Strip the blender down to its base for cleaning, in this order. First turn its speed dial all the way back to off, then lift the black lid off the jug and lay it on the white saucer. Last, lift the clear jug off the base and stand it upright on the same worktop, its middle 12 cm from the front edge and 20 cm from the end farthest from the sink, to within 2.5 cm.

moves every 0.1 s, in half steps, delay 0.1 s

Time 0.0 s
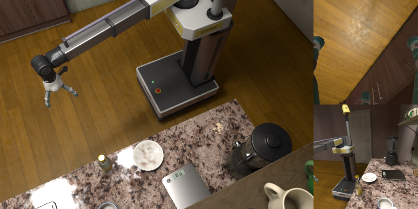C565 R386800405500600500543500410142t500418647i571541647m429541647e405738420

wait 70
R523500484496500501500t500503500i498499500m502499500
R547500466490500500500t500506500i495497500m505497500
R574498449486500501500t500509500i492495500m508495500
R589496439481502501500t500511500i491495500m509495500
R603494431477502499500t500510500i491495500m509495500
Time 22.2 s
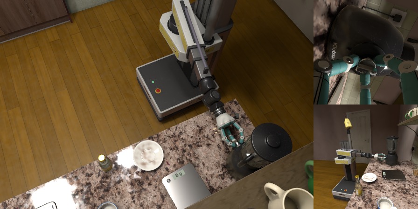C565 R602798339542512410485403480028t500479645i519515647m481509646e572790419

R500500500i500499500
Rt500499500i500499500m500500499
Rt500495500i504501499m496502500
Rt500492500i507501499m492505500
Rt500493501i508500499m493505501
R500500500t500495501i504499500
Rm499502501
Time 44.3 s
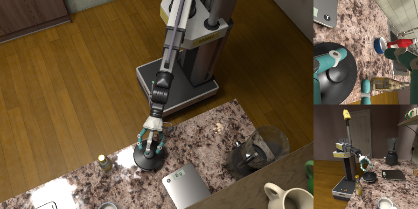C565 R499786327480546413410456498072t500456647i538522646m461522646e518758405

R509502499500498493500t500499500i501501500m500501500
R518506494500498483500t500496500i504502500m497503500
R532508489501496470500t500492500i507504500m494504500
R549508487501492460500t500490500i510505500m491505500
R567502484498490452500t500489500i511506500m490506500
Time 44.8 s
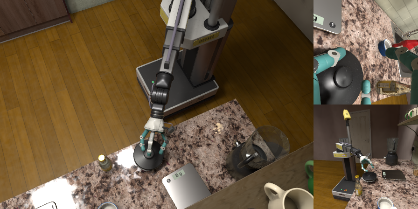C565 R503787326487547413406467497078t500452647i541524647m459524646e517758404

R579492480496486446500t500489500i511506500m489506500
R588480479493484446500t500488500i510506500m489506500
R591468479490482445500
R595452481487480448500
R593438482482478451500
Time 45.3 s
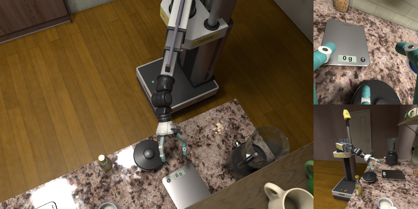C565 R525784321520542411402514485112t500435647i555532647m444532647e519758400

R589426487478476452500
R585418488476478453500
R579420490481482450500
R577428491489486447500
R576452490504488448500
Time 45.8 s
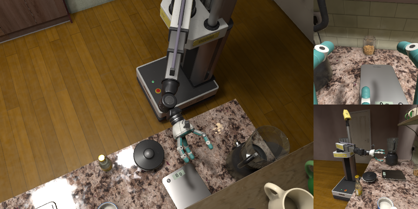C565 R550764317549511413422549462115t500434647i557533647m443533647e524758395

R578480488519488452500
R575494491526490457500
R569498493525490462500
R555498497520492473500
R538500498514494482500
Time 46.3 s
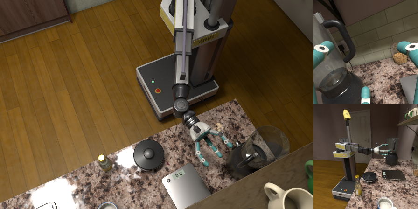C565 R570758315558500419453582466115t500434647i557533647m443533647e537758389

R520500500
R507500500502500496500
hold
R498500501500500500500
R499500498
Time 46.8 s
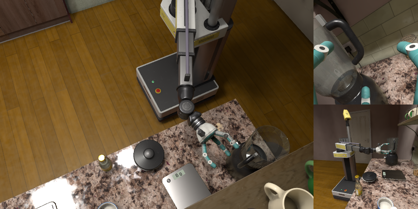C565 R576758314560500420462588471115t500434647i557533647m443533647e540758388

R507498490
R516498478
R528498463500498500500
R536498454
R541498451499498498500
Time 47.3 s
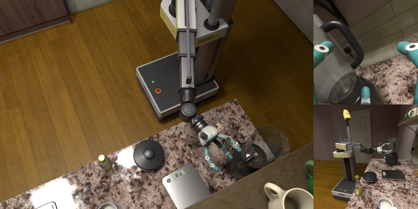C565 R579758310561500420462588471115t500434647i557533647m443533647e543758383

R536496454
R529498462
R525500470
R520500476
R513500481
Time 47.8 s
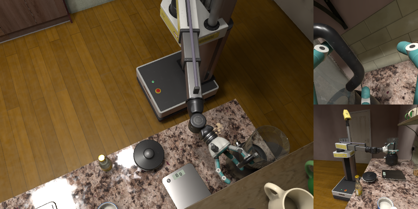C565 R588757298561499421463588470115t500434647i557533647m443533647e550758372

R507500490
hold
hold
Ri491495500
Ri485492501
Ri491495503
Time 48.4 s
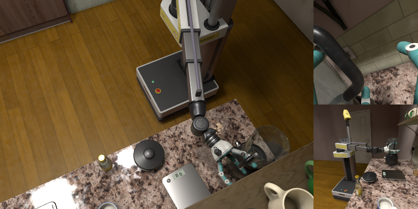C565 R590758296561499421463588470114t500434647i555532647m443533647e552758369

Ri485492500
Ri486491499
Ri485491499
Ri486492497
Ri486492496
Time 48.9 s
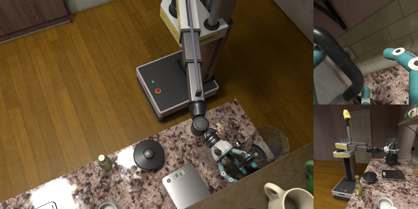C565 R590758296561499421463588470098t500434647i534520647m443533647e552758369

Ri486492496
Ri487492495
Ri488493495
Ri488493494
Ri489494495
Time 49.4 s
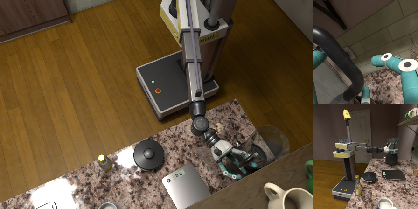C565 R590758296561499421463588470084t500433647i515509642m443533647e552758369

R501500502502500496500i490495496
R502500503506500491500i491495496
R504500502511500487500i491495495
R505500504513498483500i491495495
R504498505511498485500i491495495
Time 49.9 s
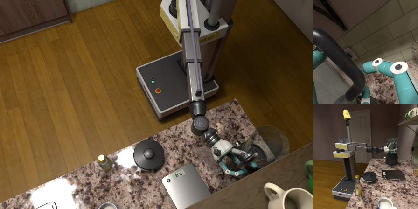C565 R590758296561499421468591474073t500433647i501501635m443533647e552758370

R502498503507500490500i493496495
R501500502504500495500
Ri494496494
Ri492495493
Ri492494493
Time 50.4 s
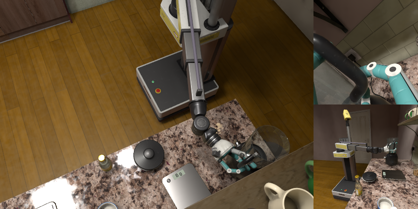C565 R591757297562499421475595479078t500434647i493496630m443533647e553758370

R501498502i492494493
R501488502i494495494e501490502
R500474500502500499500i496497495e501474502
R498462501i500499497e500462500
R498460501i503502499e500458500
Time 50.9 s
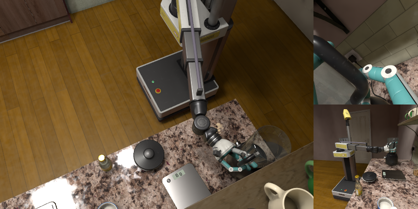C565 R591755297562499421475594478081t500435647i487492626m444534647e553756370

R500466503e500468500
R500482503505500496500i504503505
R498496501i504503507
R500502500504500495500i503503506
R500502500504500495500i501501502
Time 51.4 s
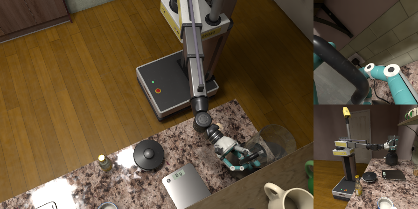C565 R591748297562499421474594479076t500437648i491495628m446535647e553749370

R500500503i499500499m496498500
R498498504t500496499i499499498
R493496515
R489496525504500495500
R480494541
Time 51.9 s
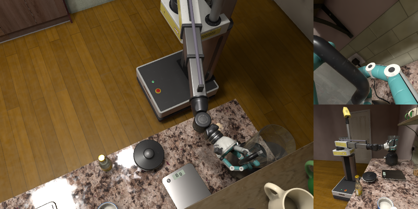C565 R590748297562499421475595479077t500436647i491495629m445536647e552749371

R473496554503500493500
R465496567
R460496578503500493500
R460496581503500493500
R460496581503500493500
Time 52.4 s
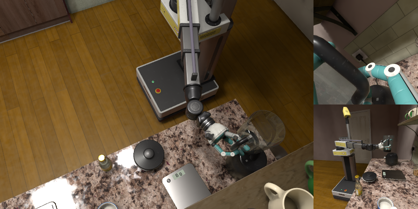C565 R583747313562497421477595479077t500436647i491495629m445536647e546749386

R460496581503500493500
R462496577
R466496569
R472496557502500496500
R479498542
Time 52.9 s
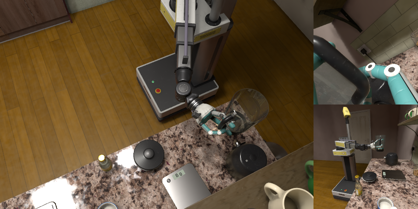C565 R573746333562495421479595478077t500436647i491495629m445536647e537749406

R484498529502500496500
R493500515
hold
hold
hold
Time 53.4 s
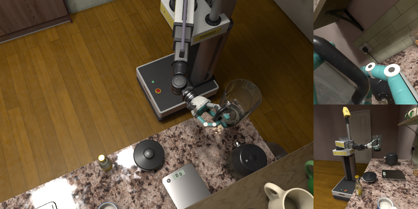C565 R569745340562494421480595477077t500436647i491495629m445536647e535749413

hold
hold
hold
R500502503
hold
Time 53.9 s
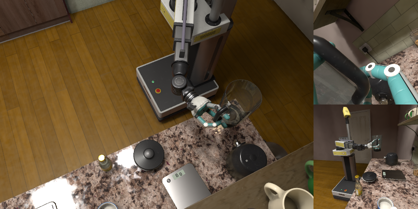C565 R569745340562494421480595477077t500436647i491495629m445536647e535749413

hold
hold
R498504501e499508498
R498512501e499516498
R498524501505500496500e500526500
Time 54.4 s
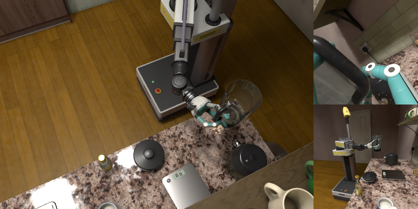C565 R569746340562494421480595477077t500436647i491495629m445536647e534749413

R501534502e500532500
R501544502e500538500
R500554500e500544500
R498552501e499546498
R498550501e500544500
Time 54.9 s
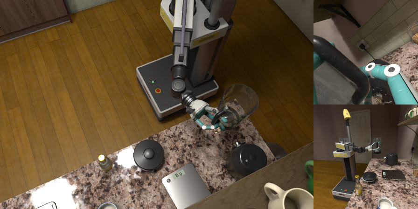C565 R569755340562495421479595478077t500436647i491495629m445536647e534758413

R500550503e500544500
R501548502e500544500
R501550502e500544500
R500550500e499544498
R498548501e499544498
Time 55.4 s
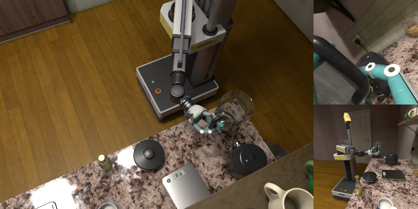C565 R569768340562496421479595479077t500436647i491495629m445536647e535771413

R498546501e500544500
R501548502e500544500
R501550502e500544500
R498550501e500544500
R498548501e499544498
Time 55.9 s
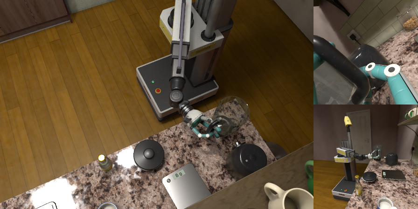C565 R569780340562496421479595478077t500436647i491495629m445536647e535783413

R500548500e499544498
R501548502e500544500
R501544502e500544500
R500536503e500544500
R498524501e499530498
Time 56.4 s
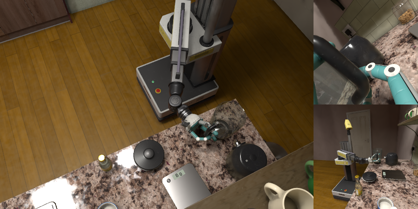C565 R569793340562495421480595478077t500436647i491495629m445536647e535796413

Re499514498
R500504500t500501500
Rm499500500
hold
Rt500501500
